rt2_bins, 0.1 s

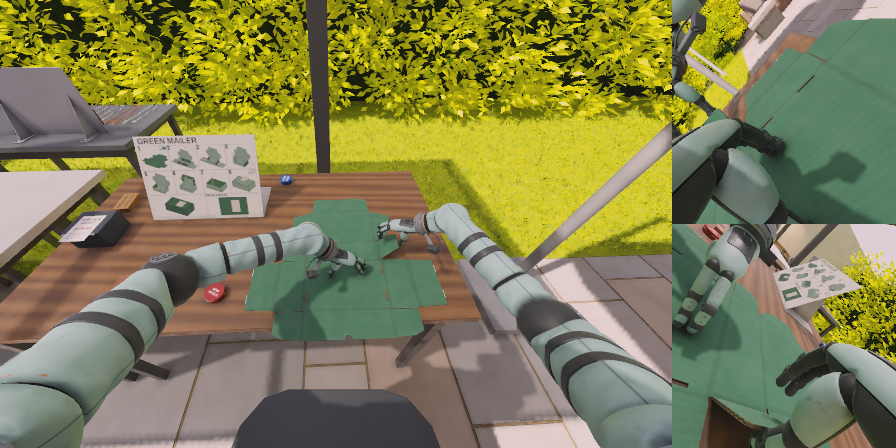R 577 -172 57, 11 21 -97, 43 87 24, 45, tips 12 10 105, 18 68 105, 3 68 105. L 480 -32 13, 1 -3 -100, -13 99 -3, 81, tips 13 11 103, 18 -88 105, 4 -90 105. Base. Head 0 42. Camera 113 0 621, 69 0 -72, 0 -100 0

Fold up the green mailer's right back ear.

0 128 140 131 128 128 128 114 128 128 127 128 128 128 128 128 128 128 128 128 128 128 128 0 128 128 128 128 128 128 128 128 128 128 128 128 128 128
